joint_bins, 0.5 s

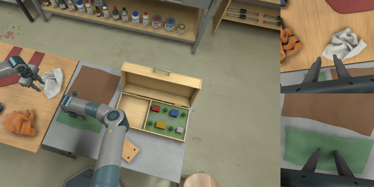R joints 70 -4 -106 74 -107 71 -97, 539 130 16, 0 0 -100, 1 -100 0, 49. L joints 79 52 -98 85 -96 72 -56, 638 409 129, 0 0 -100, 100 0 0, 43. Torso joints 840. Base. Camera 268 -339 1265, 39 10 -92, 25 -97 0

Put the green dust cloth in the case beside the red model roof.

127 127 127 125 128 127 126 82 128 128 128 127 128 128 127 85 128 128 128 128
